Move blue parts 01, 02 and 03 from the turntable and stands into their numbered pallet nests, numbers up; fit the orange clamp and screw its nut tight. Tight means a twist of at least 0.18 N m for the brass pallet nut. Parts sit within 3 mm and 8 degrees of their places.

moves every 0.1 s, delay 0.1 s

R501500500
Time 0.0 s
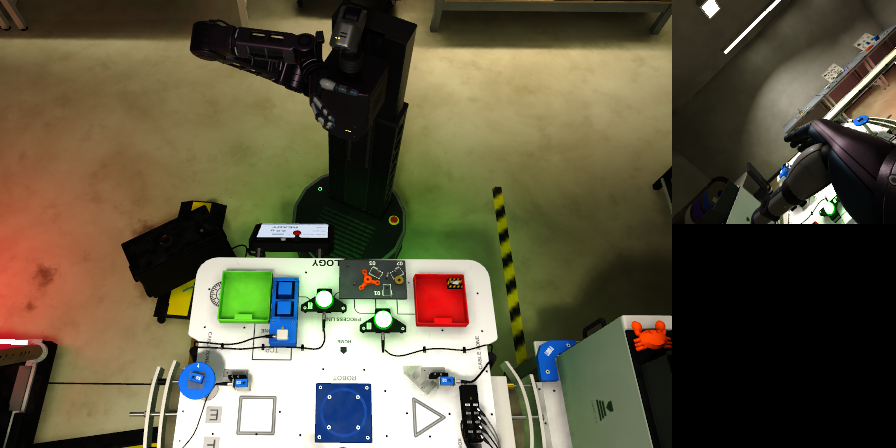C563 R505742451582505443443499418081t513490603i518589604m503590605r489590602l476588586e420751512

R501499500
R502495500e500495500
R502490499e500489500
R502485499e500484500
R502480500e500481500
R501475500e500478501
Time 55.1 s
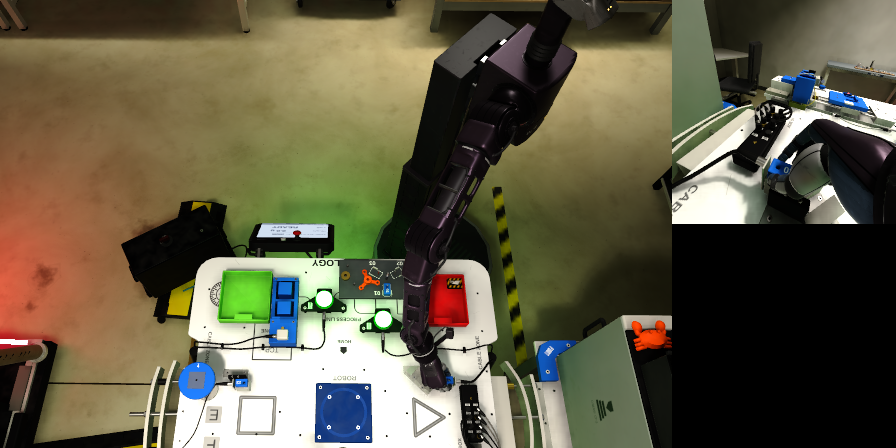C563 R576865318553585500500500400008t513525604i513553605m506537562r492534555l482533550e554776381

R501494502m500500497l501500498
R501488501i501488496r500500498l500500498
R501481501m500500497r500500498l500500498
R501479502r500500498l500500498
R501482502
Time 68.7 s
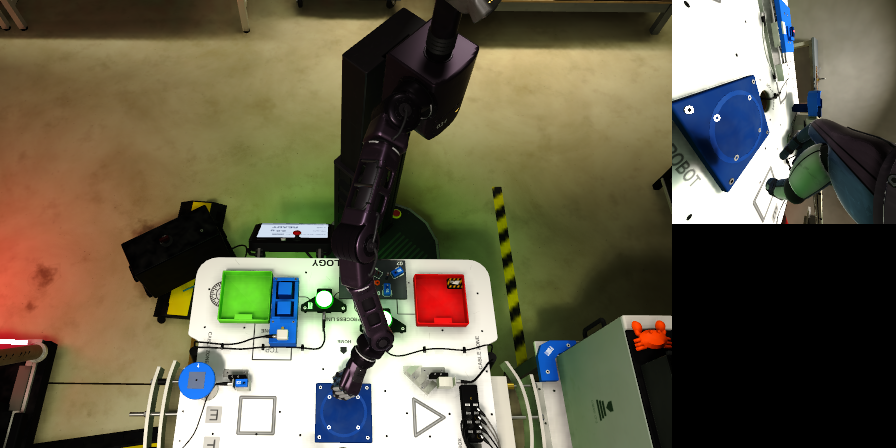C563 R496853313436577500500500400016t513519604i513559605m505536562r491534555l482533550e512766376

B447457500
B450459500
B454463500
B457465500
B462470500
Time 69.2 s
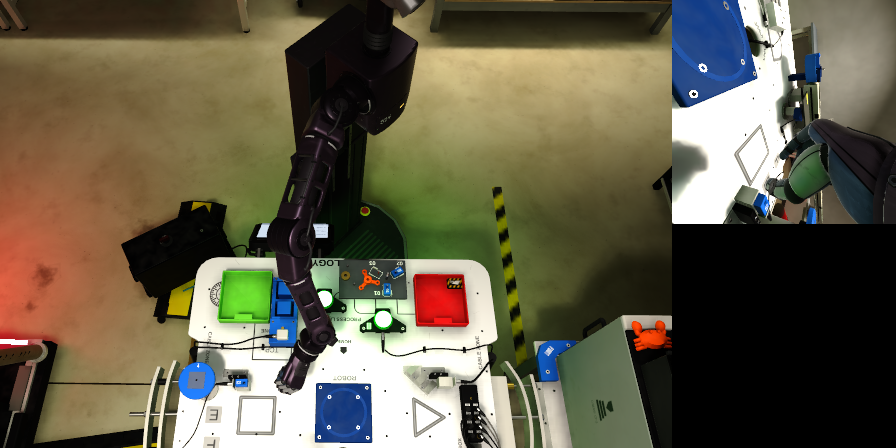C563 R462853317436577500500500400016t513519604i513559605m505536562r491534555l482533550e476766379

B469475500
B475480500
B483486500
B490492500
hold
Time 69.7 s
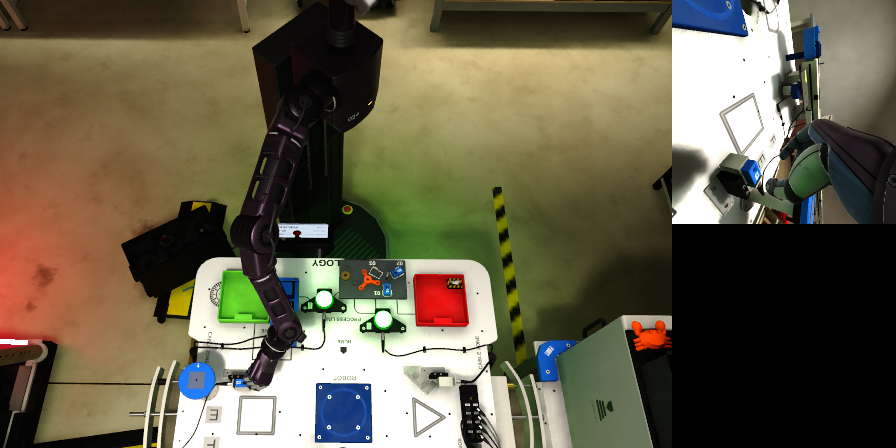C563 R444853319436577500500500400016t513519604i513559605m505536562r491534555l482533550e456766382

hold
hold
hold
hold
hold
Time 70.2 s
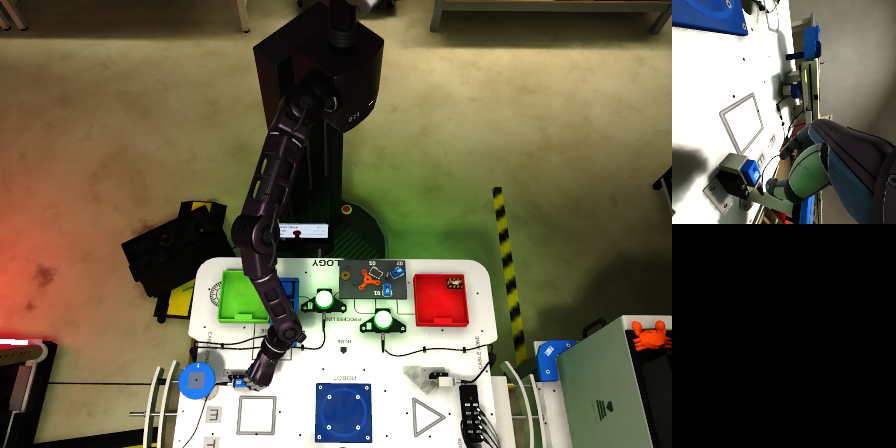C563 R444853319436577500500500400016t513519604i513559605m505536562r491534555l482533550e455766382

hold
hold
R503503500
R504508499
R501513499
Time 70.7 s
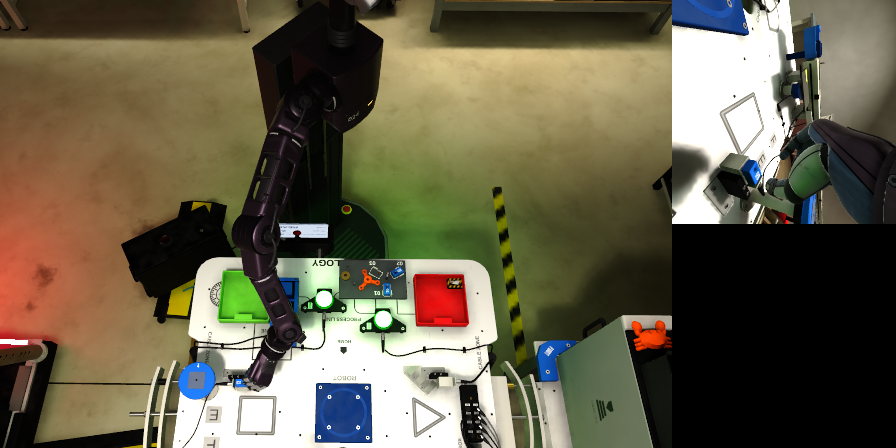C563 R445854319436577500500500400016t513519604i513559605m505536562r491534555l482533550e456766382

R497513499
R497509500
hold
hold
hold
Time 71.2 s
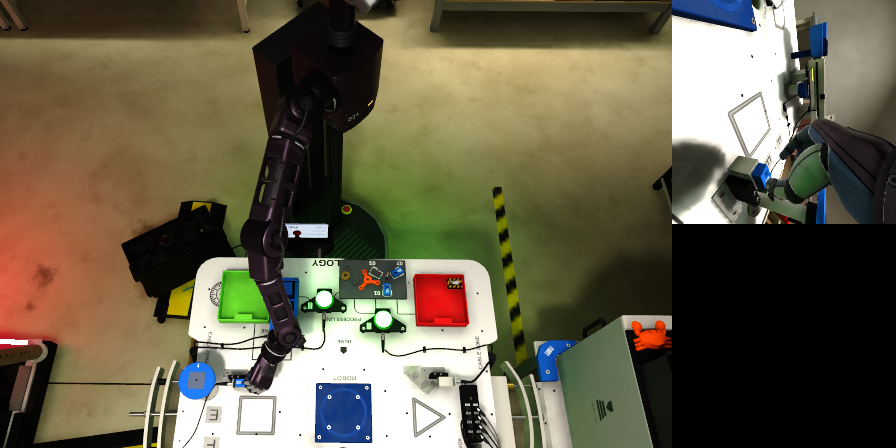C563 R444859318436577500500500400016t513519604i513559605m505536562r491534555l482533550e460771382

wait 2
R498501501
R495504501
R492508501
R490511501
R490511501
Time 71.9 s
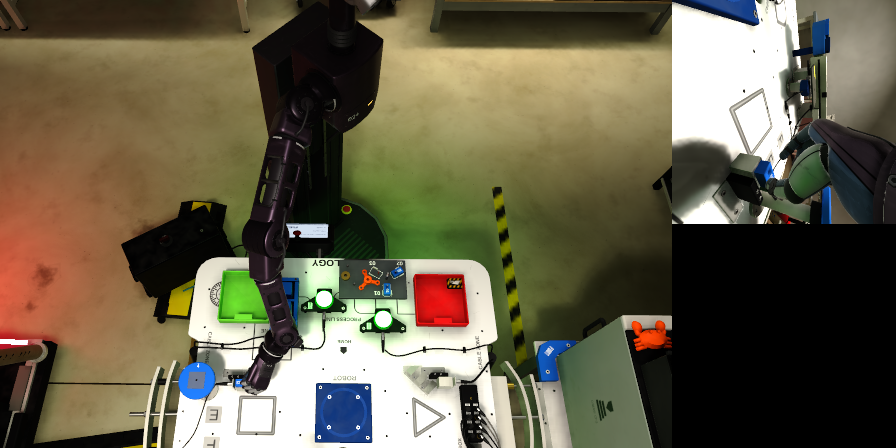C563 R441861318436577500500500400016t513519604i513559605m505536562r491534555l482533550e460773383

R492509501
R495506502
R497503502
R498501501
hold
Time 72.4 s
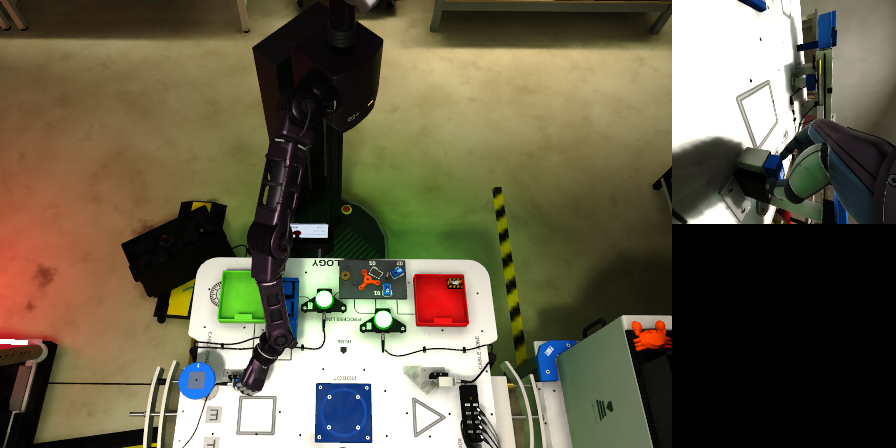C563 R438865318436577500500500400016t513519604i513559605m505536562r491534555l482533550e462779385

hold
R501499502
hold
Rt500504500i500495500
hold
Rt500504500i500495500
Rt500504500i500495500
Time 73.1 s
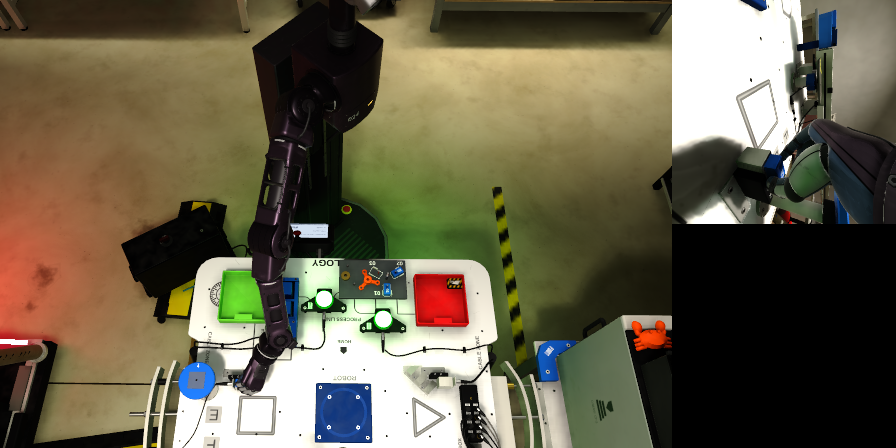C563 R438865318436577500500500400013t513521604i513557605m505536562r491534555l482533550e463779385

Ri500495500
Rt500500499i500498500
Rt500505499i501494498
Rt501510497i502490496m500500498r500500498l500500498
Rt501512497i502489496m500500497l501500498
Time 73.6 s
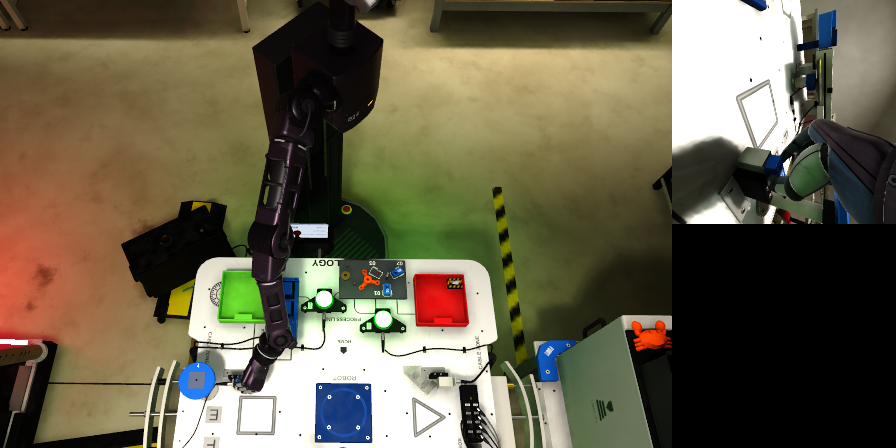C563 R438865318436577500500500400009t513523604i513553606m505536562r491534555l482533550e463779385

Ri501490497r500500497
R501498502t501512497m500500497l501501498
R501496502r500500498
R500492501i502489497m500500497r500500498l500500498
R500488501
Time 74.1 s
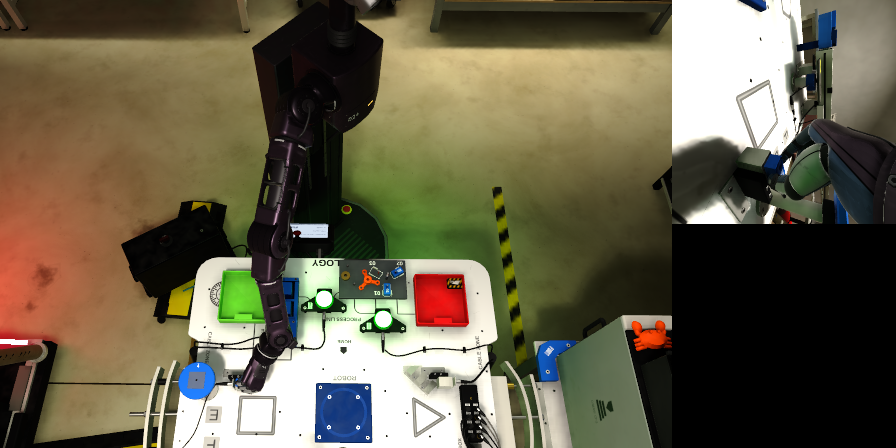C563 R438865318436577500500500400007t513524604i513552605m505536558r491534552l482534546e462779385

R500485502m500500497r500500498l500500498
R500482502
R500483501i501489496r500501498l500501498
R500487501m500501499
hold
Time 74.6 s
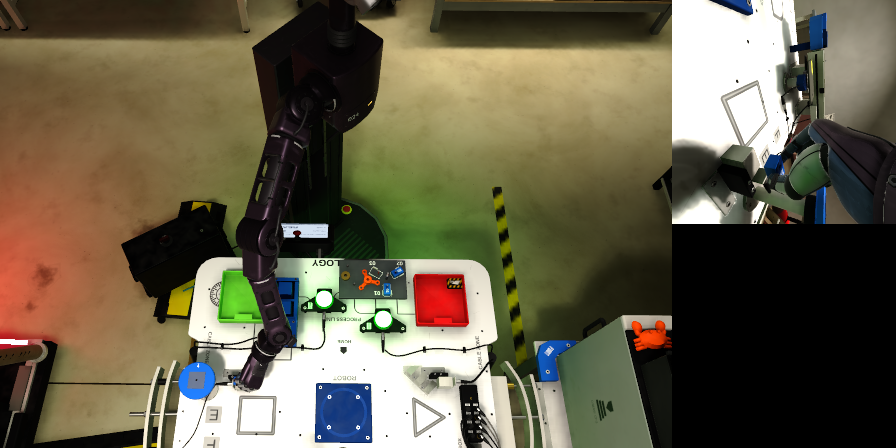C563 R438858318436577500500500400007t513524604i513552605m505536554r492534549l482534544e457771383

R501496501
Rm500501499r500501499
hold
hold
R500495503
R499490506500501500500
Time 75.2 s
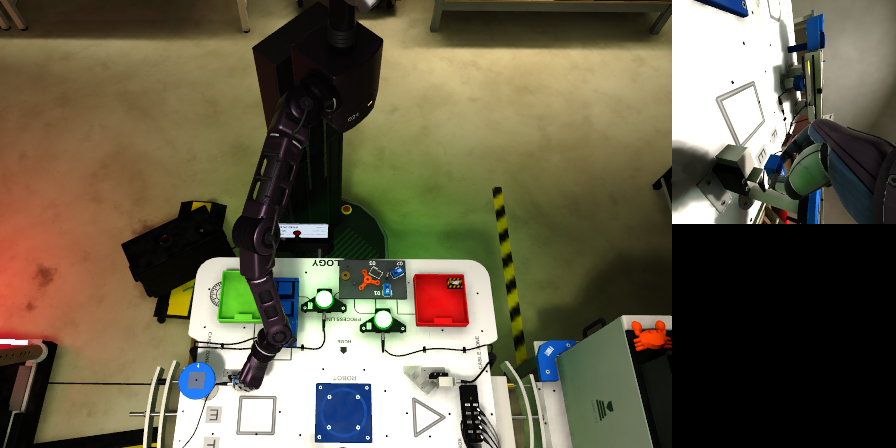C563 R438856318436577500500500400008t513524604i513552605m505538553r492535548l482535543e456769383

R494484514500503500500
R490482525500506500500
R484483540500510500500
R479487551500513500500
R476492557500514500500
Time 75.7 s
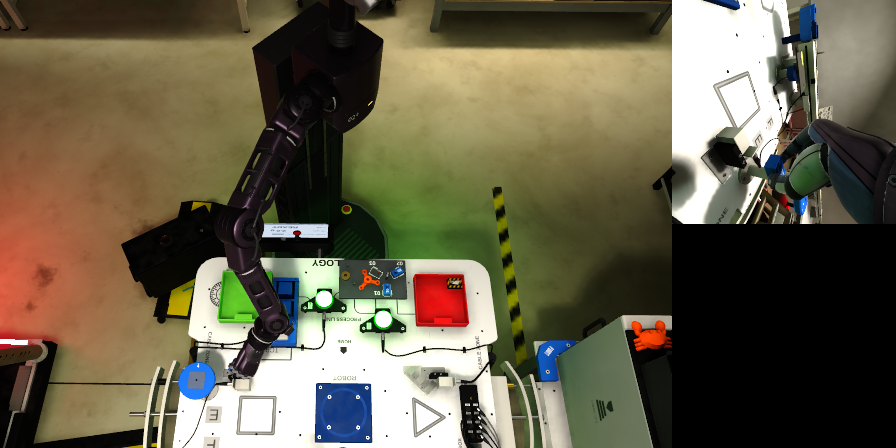C563 R434850327436577505492500400008t513524604i513552605m505538553r492535547l482535543e445760385

R475495560500515501500
R475499560501515501500
R475501560501516500500
R475502561501516500500
R475503561501515501500
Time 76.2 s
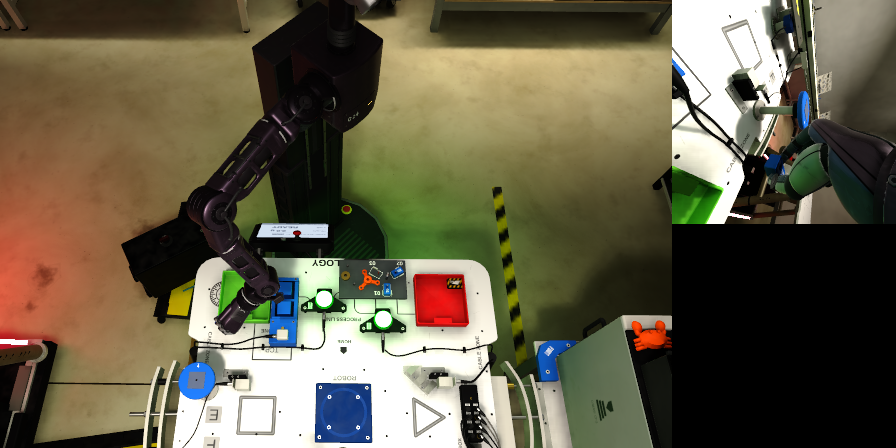C563 R423848357439577520468500405008t513524604i513552605m505538553r492535547l482535543e432754392

R475504560501514501500
R475505560500514500500
R475505559500514500500
R475505560501514501500
R476505559501513501500
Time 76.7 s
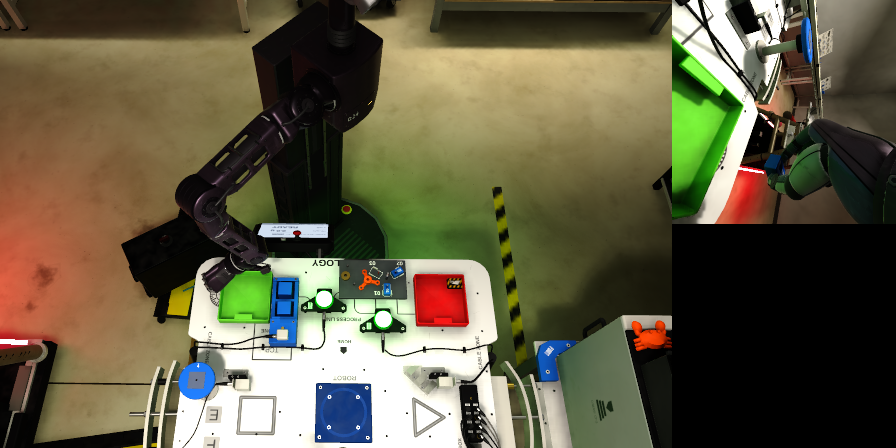C563 R412850388446577534446499416008t513524604i513552605m505538553r492535547l482535543e427752396

R476505558500512500500
R478504554500510500500
R481503548501508500500
R486502536501505500500
R492501523501503500500e500507502
